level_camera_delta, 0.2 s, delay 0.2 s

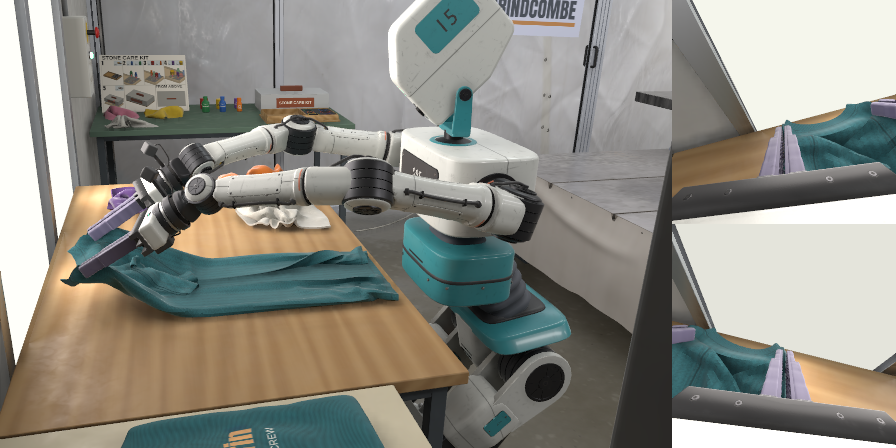R -493 495 1289, -78 53 -33, -39 0 92, 7. L -442 495 1106, -83 54 -10, -12 1 99, 4. Base. Camera 606, 1 34 94, 100 -3 0

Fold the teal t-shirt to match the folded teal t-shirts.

R527441507498498502501 L528441507500501503498 B500500500
